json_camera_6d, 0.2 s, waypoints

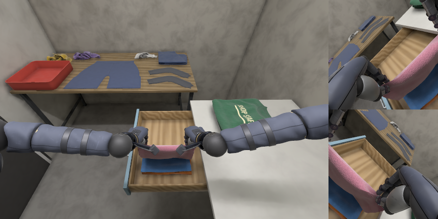R 109 154 645, -3 63 77, -25 -75 61, 0, tips 16 32 123, 21 47 124, 4 46 125, -12 47 122, -28 49 110. L -91 155 643, 2 63 77, -22 76 -61, 2, tips 14 -35 125, 21 -52 126, 3 -52 126, -13 -47 122, -28 -49 110. Base. Head 0 45. Camera 1495, 0 -71 -71
{"right": {"position": [0.109, 0.154, 0.645], "rotation": [-0.968, 0.176, -0.179, -0.249, -0.755, 0.607], "gripper": 0.000, "thumb": [0.016, 0.032, 0.123], "index": [0.021, 0.047, 0.124], "middle": [0.004, 0.046, 0.125], "ring": [-0.012, 0.047, 0.122], "little": [-0.028, 0.049, 0.110]}, "left": {"position": [-0.091, 0.155, 0.643], "rotation": [0.974, 0.159, -0.161, -0.225, 0.758, -0.612], "gripper": 0.002, "thumb": [0.014, -0.035, 0.125], "index": [0.021, -0.052, 0.126], "middle": [0.003, -0.052, 0.126], "ring": [-0.013, -0.047, 0.122], "little": [-0.028, -0.049, 0.110]}, "base": [0.000, 0.000, 0.000], "head": [-0.001, 0.785]}

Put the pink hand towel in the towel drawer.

{"right": {"position": [0.109, 0.175, 0.644], "rotation": [-0.968, 0.179, -0.177, -0.251, -0.750, 0.613], "gripper": 0.000, "thumb": [0.018, 0.059, 0.112], "index": [0.019, 0.031, 0.116], "middle": [0.005, 0.039, 0.121], "ring": [-0.012, 0.048, 0.122], "little": [-0.028, 0.050, 0.110]}, "left": {"position": [-0.090, 0.178, 0.642], "rotation": [0.974, 0.161, -0.160, -0.226, 0.752, -0.619], "gripper": 0.000, "thumb": [0.019, -0.070, 0.109], "index": [0.019, -0.031, 0.117], "middle": [0.005, -0.043, 0.120], "ring": [-0.013, -0.047, 0.122], "little": [-0.028, -0.049, 0.110]}, "base": [0.000, 0.000, 0.000], "head": [-0.001, 0.785]}
